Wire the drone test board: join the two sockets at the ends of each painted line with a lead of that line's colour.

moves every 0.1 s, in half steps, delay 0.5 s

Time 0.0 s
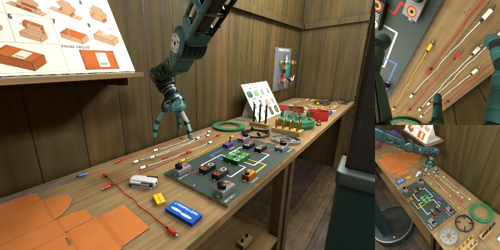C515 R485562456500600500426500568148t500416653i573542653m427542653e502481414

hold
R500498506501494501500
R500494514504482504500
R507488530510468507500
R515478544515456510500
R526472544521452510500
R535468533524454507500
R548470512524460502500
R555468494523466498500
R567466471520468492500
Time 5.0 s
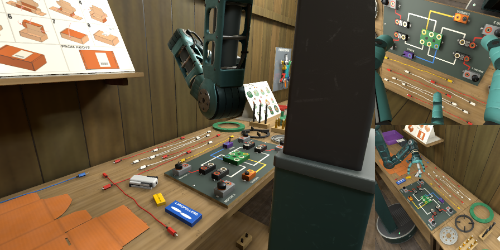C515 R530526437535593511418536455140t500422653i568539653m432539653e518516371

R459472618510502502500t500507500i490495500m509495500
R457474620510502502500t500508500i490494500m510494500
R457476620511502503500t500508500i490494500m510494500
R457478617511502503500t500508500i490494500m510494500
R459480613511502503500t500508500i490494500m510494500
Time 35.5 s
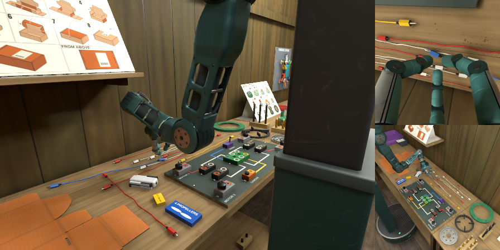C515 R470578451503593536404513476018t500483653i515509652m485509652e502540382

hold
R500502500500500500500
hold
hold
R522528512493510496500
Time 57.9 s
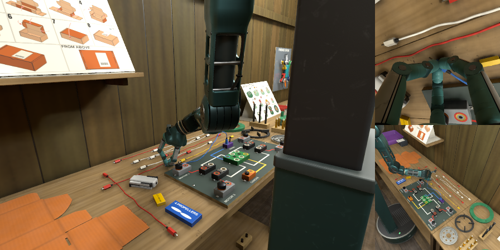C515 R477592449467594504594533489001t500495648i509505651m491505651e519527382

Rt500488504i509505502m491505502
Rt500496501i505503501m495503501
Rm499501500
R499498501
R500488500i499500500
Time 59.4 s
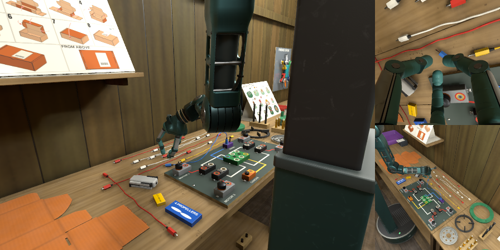C515 R479579449467594505594533489018t500483652i515509652m485509652e520527379

Rt500494503
R499502501
R479528510499504499500
R457556519499508499500
R462558515501508499500
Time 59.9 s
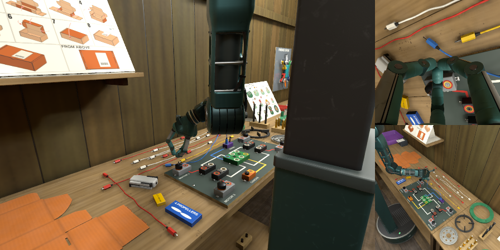C515 R487582446466594504593534489008t500486651i510506650m490506650e521528376

R480540508501504499500
R494522500
R499512499
R497508500
R492508500
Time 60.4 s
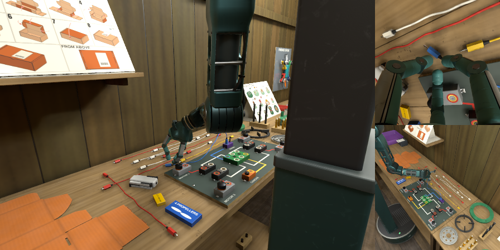C515 R482589448467594504593533485018t500483653i514508652m485509652e520527378

R487508501
R486508503i498499500m502499500
R487508501i496498500m504498500
Rm501499500
R493508498t500505498i494497497m506497497
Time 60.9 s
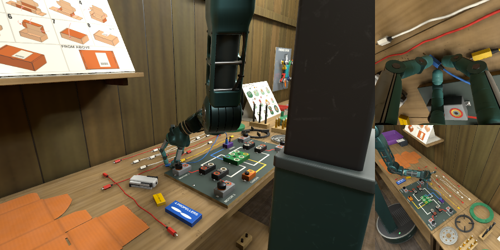C515 R480593449467594505593533485018t500483652i514508652m485509652e520527380

R493508498t500506497i493496496m507496496
R494506500t500507497i493496495
R497502500i492495495m508495495
R499496499i491494495m509494495
R499488499t500507497i489494494m510494494
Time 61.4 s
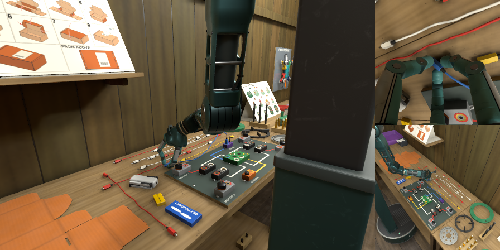C515 R478593450468594506593533485014t500484652i512507653m487508652e519527381

R499476499t500508497i488493494m511493494
R500466500t500507497i488493493m512492493
R500456500i486492492m514492492
R500454500t500507496i485491491m515491491
R500468500t500508496i484491490
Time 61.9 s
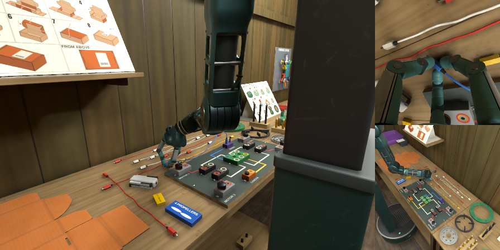C515 R477593449468594505593533485012t500486651i512507651m488507651e519527381

Ri483491490m516491490
Rt500509495i482490488m518490489
Rt500509495i481490488m519490488
R500498500t500510495i480489487m520489488
R503484500507498499500t500510494i479489486m520489486
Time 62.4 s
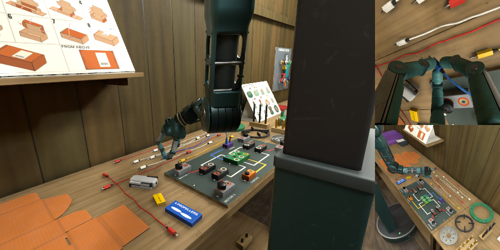C515 R476583449468595505593533485009t500489650i511506651m488507651e519527379

R507468499513494496500t500511494i478489485m521488486
R520450500521492490500t500512493i477488484m522488484
R535438502526492483500i476488483m523488484
R552436502526496478500t500513493i476487482m524487483
R564444502523498475500t500514492i475487481m525487482
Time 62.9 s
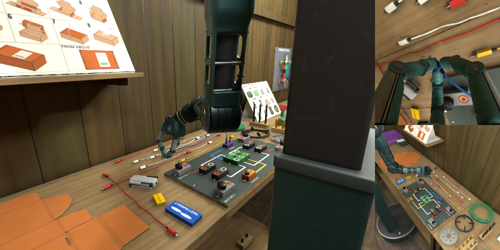C515 R477582450468595505593533485008t500490650i511506651m488507651e519527379

R575454503519502471500i474487481m526487482
R582462504515504466500t500515491i473486480m527486480
R585470504510506465500i472486479m528486479
R586476506505508465500t500516490i472486478m528485478
R589484506499512465500t500517490i471485477m529485477
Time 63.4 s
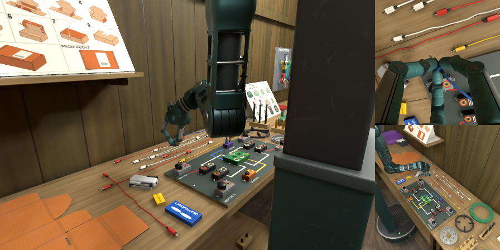C515 R485568450479595523597522495007t500490649i511506651m489507651e520528372

R590490507495512463500t500517489i470485476m530485476
R586496506489512466500t500518489i469485475m531484475
R582502507486512469500t500518488i468484473m532484474
R573510507482512470500t500519488i468484473m532484473
R569518505478512471500t500519487i467484471m533483472
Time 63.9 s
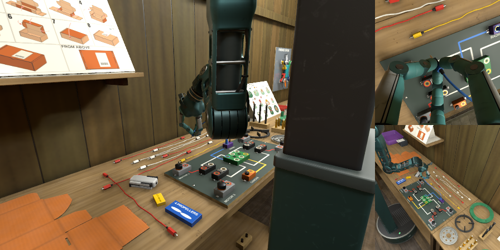C515 R508560452508594533600494492007t500490649i510506651m489506650e521528369

R557526504473508476500t500520487i466483471m534483471
R545534504472504480500i466483470m534483470
R528552503475502485500t500521486i465483469m535482469
R513570502482500490500i464483468m536482468
R503572500490498496500t500522485i464482467m536482467
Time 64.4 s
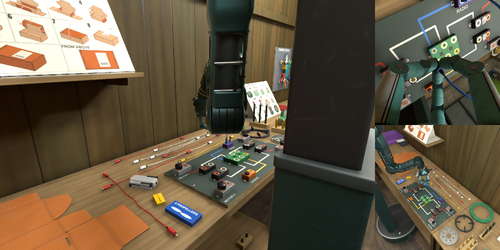C515 R530560453538591520592465485006t500491649i510506650m489506650e521527377

R499558499i464482467m536482467
R499534499i464482467m537482467
Ri463483467m537482467
Ri463483467m537482467
Ri463483466m537482466
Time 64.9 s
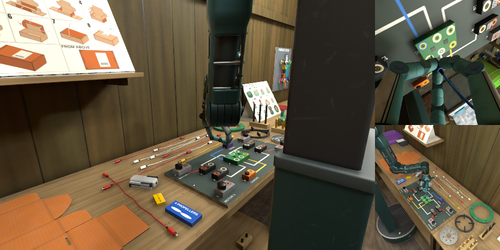C515 R539573453551586500586450491006t500491649i510506650m489506650e522526386

Ri463483466m537482466
R500500500499502499500i463483466m537482466
R500504500497502497500i463483466m537482466
R500506500496502499500t500521486i463483466m537482466
R500506500496502499500i463483466m537482466
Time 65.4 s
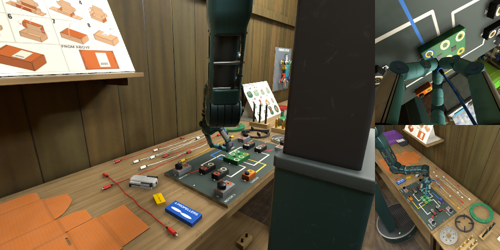C515 R538579453550586500586450492006t500491649i510506650m489506650e522526386

R500506500i463483466m537482466
R500508500i463483466m537482466
R500508500i463483466m537482466
R500506500i463483466m537482466
Ri463483465m537483465
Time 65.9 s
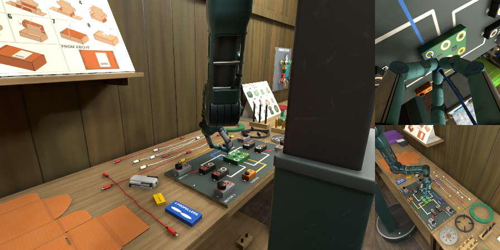C515 R538580453551586497585449491006t500491649i510506650m489506650e522526386

Ri463483465m538483465
Ri463483465m538483465
R500502500i463483466m538483466
R503506500i462483466m538483466
R503510500i462483465m538483465
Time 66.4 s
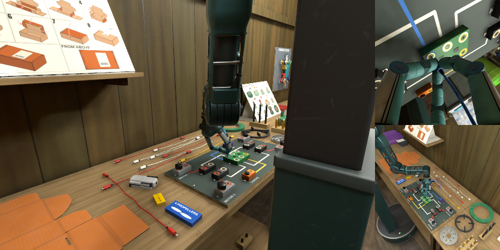C515 R538582453552585496585448491006t500491649i510506650m489506650e522525387

R503512500t500520487i462483465m538483465
R503514500i462483465m538483465
R503514500i462483465m538483465
R503516500i462483465m538483465
R504518499i462483465m538483465
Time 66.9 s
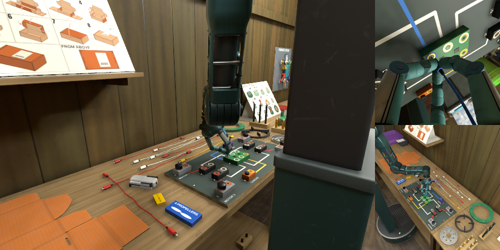C515 R539582453552585497585448491006t500491649i510506650m489506650e522525387

R506518500i462483465m538483466
R508518500i462483465m538483466
R508522500t500519488i462483465m537483467
Rt500524483i466480469m534480469
hold
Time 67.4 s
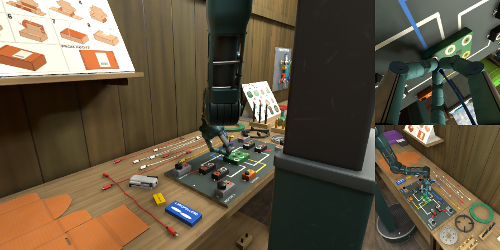C515 R539585453552585497585448491006t500491649i510506650m489506650e522525387

hold
R506510500
R501502501
R501500501
R501498501500500500500t500518488i473484478m528484478
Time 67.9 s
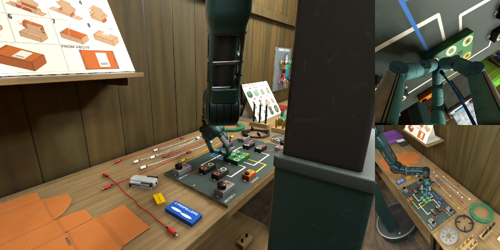C515 R539585453552585497585448491005t500492648i510506650m489506650e522525387

Rt500506496i490494494m511494494
R501498501t500499500i500500501m500500501
R501498501i501500500m499500500
R501498501
R503494500t500501499
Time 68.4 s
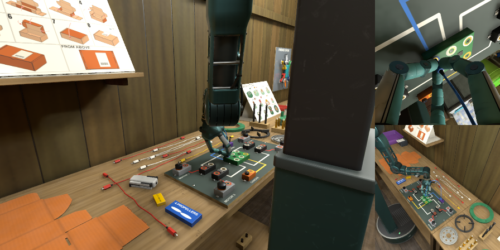C515 R539585453552586496585448491005t500492648i510506650m489506650e522525387

R503490500
R500486500
R500486500t500503498
R500490500m502499498
Rt500503499m501500500
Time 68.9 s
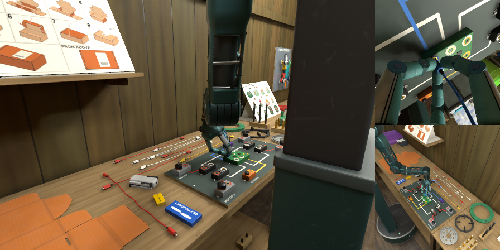C515 R539585453552586497585448491011t500489649i512507651m487508651e522525387

hold
hold
R501480499t500500499i502501500m498501500
R501460499t500497499i503502500m497502500
R500442500t500495500i504503500m496502500
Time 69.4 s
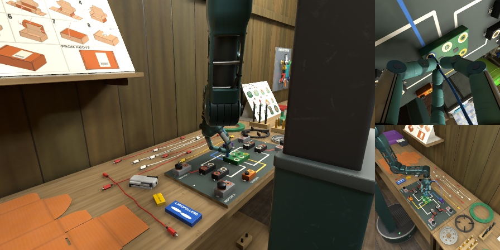C515 R539582453552586497585448491009t500489648i512507650m488507650e522525387

R499434499t500493505i502501502m499501502
R493434493508504503500t500498503i496497499m505497499
R485440484517508506500t500495503i501501501m499501501
R462436461525508512500t500501500i497498499m503498499
R437428438531504517500t500511496i487492493m513492493
R419430420528498520500t500501500i499499500m502499500
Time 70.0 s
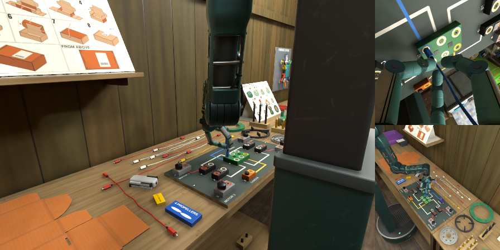C515 R539575453552586497585448491014t500487647i514508650m485508651e522525387

R409436412522492523500t500496502i505503503m495503503
R401444418514484526500
R395450435507482527500
R393458464498484530500
R397466483491490537500
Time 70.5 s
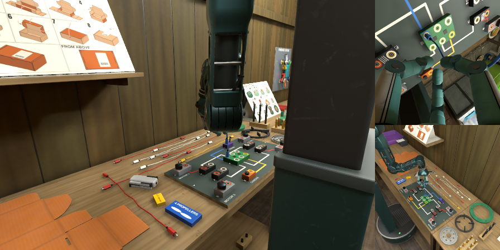C515 R531557446545589510588458480008t500487650i510506649m490506650e521527377

R424482471478500541500
R451496444464506543500
R452496421458498543500
R433488414463484542500
R415478412471468534500
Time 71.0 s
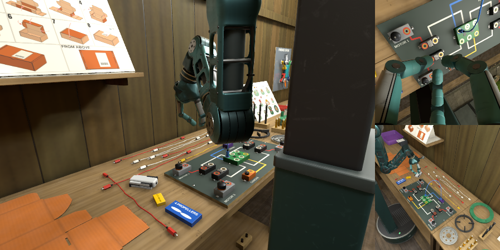C515 R506543429522594524597481487017t500483652i514508652m486508652e521528364

R405470417481454524500
R398462432497444517500
R396458448510442513500
R402460439513442510500
R414466419508442509500
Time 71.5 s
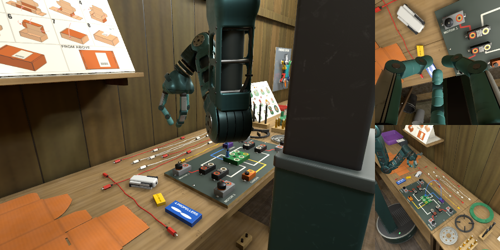C515 R488540413486599498599514491018t500483652i514508652m486508652e521528364

R425476394506442506500
R433480379504444504500
R434480375504452510500
R434478383503464514500
R442480409494478511500
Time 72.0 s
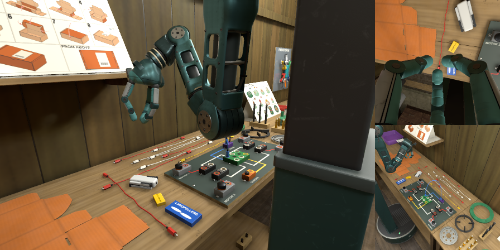C515 R463530395477596487590526534018t500483652i514508652m486508652e517528372

R456484440487488504500
R472492471
R489498491494498500500
hold
R500498500
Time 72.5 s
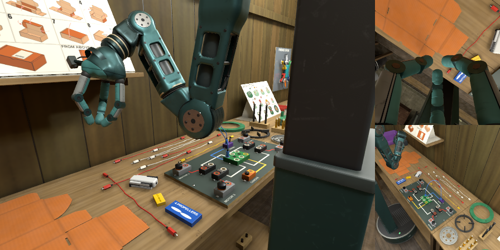C515 R446525366479596482565528570018t500483652i514508652m486508652e506527372

hold
B498500496
B494500489
B490500480
B486500472
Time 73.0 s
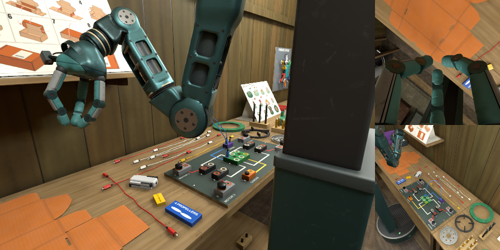C515 R440523358479594474561533572018t500483652i514508652m486508652e502526372

B481501464
R503500500 B477501456
B473501449
B470502444
R500500500 B467502437
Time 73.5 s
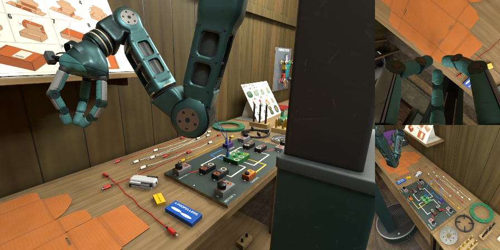C515 R441523359478594475563533570018t500483652i514508652m486508652e504526371

B464502431
B462503428
B459503422
B457503419
B455504416
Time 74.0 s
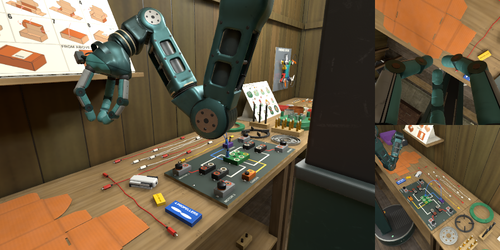C515 R452523366474594479573533559018t500483652i514508652m486508652e516526367

B455504413
B454504413
R500500500 B454504414
B453504413
B454504414
